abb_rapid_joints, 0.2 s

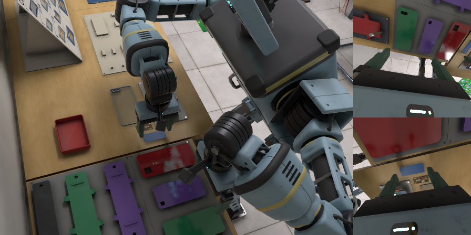R joints 132 4 -92 97 -81 88 2, 429 59 38, 0 -1 -100, 100 0 0, 77. L joints 135 69 -73 123 110 -111 58, 392 327 152, 0 0 -100, 0 -100 0, 110. Torso joints 318. Base. Camera 654 612 867, -29 -55 -79, -93 35 9
T_ROB_R: MoveAbsJ [132.2,4.3,-92.1,96.6,-81.1,88.1,2.2], vmax, fine, tool0;
T_ROB_R: g_MoveTo 77.1;
T_ROB_L: MoveAbsJ [135.2,69.2,-73.0,123.0,110.2,-111.0,58.3], vmax, fine, tool0;
T_ROB_L: g_MoveTo 110.0;
Set_torso [318.3];
Set_base [0.0,0.0,0.0];

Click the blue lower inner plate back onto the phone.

T_ROB_R: MoveAbsJ [132.0,4.3,-92.3,96.8,-81.6,87.7,2.4], vmax, fine, tool0;
T_ROB_L: MoveAbsJ [135.1,69.2,-73.0,123.0,110.2,-110.9,58.2], vmax, fine, tool0;
Set_base [0.1,0.0,0.0];
